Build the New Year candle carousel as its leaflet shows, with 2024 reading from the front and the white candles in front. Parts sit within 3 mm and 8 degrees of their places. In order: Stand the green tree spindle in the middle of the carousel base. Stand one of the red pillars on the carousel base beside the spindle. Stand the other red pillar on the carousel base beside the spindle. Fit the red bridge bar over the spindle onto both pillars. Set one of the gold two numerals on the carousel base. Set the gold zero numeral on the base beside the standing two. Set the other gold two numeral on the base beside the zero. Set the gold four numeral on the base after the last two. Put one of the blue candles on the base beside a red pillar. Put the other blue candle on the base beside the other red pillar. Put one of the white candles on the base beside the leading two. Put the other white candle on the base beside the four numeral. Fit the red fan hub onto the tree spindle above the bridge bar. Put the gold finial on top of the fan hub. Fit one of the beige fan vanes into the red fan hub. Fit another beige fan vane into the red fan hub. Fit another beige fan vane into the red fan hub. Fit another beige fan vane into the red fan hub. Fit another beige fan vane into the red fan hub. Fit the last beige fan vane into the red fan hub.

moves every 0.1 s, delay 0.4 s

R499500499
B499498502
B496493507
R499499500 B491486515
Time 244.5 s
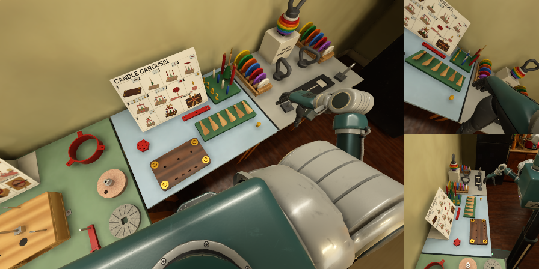C566 R587641341500600501460499592096t515488623i521606624m504606625r487607622l472604602e589618242

B486478524
B483471531
B480465537
B477460542
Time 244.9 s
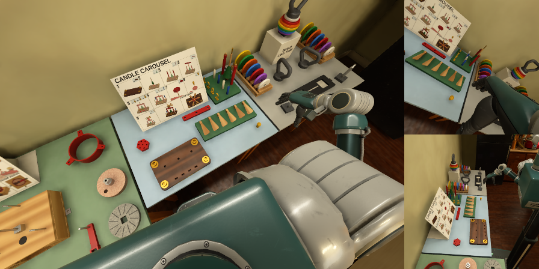C566 R588641341500600501460500592096t515488623i521606624m504606625r487607622l472604602e590618242

B474456547
B473453550
B472451552
B472450552
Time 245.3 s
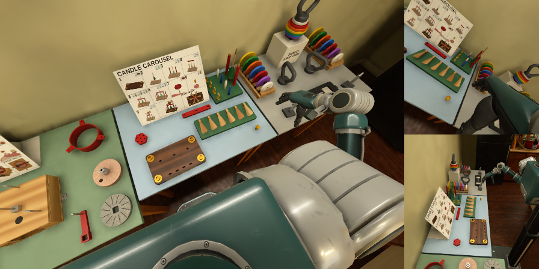C566 R588641342500600501460500592096t515488623i521606624m504606625r487607622l472604602e590618243

R499500500 B472450552
B474452550
B475455548
B477459544
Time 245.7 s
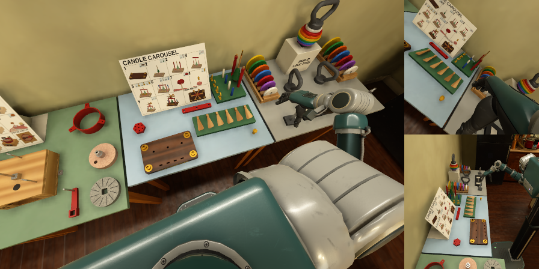C566 R587641341500600501460499592096t515488623i521606624m504606625r487607622l472604602e590618243

B479464539
B482470533
B485476526
B489483519
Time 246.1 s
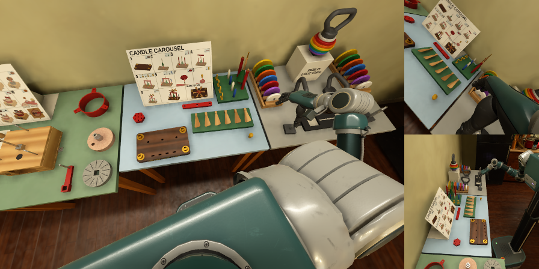C566 R587641341500600501460499592096t515488623i521606624m504606625r487607622l472604602e587618241

B494490511
hold
hold
hold
